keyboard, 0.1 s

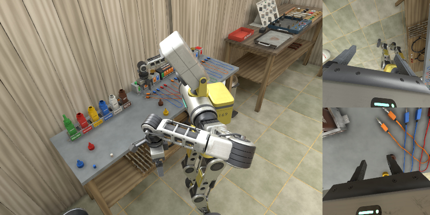R -198 956 1309, 0 100 0, 74 0 68, 58. L -78 735 521, 0 100 0, -17 0 99, 110. Base. Camera 1095, -6 65 76, 100 9 0

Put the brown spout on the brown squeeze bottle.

R> d20 f8 s1
